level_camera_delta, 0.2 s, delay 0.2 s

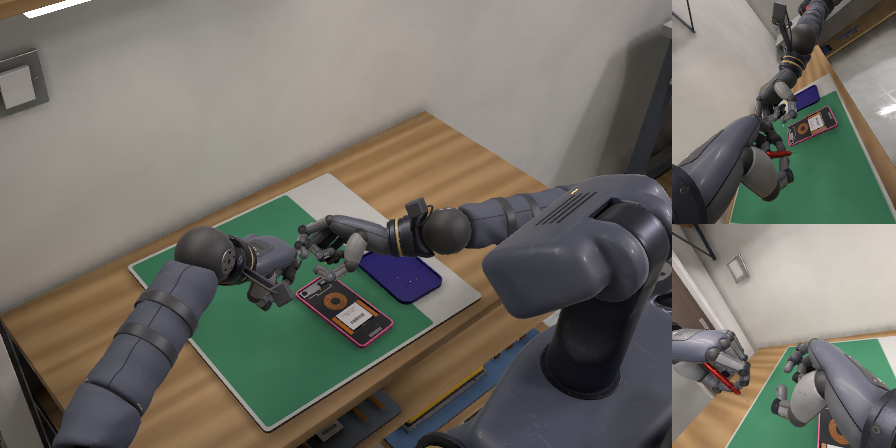R -25 861 876, -73 45 -51, -63 -17 75, 10, tips 17 29 107, 18 65 108, 6 44 74, -10 40 66, -22 39 60. L -65 854 810, 5 99 14, -55 14 -82, 0, tips 17 -37 107, 18 -57 108, 6 -44 66, -10 -42 60, -22 -41 54. Base. Camera 1796, 2 66 75, 100 -2 0

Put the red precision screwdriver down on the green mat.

R510496473469493507501t500500500i500500501m500500500r500500500l500500500 L517508507500500500500t500495497i500502499m500500500l500500500
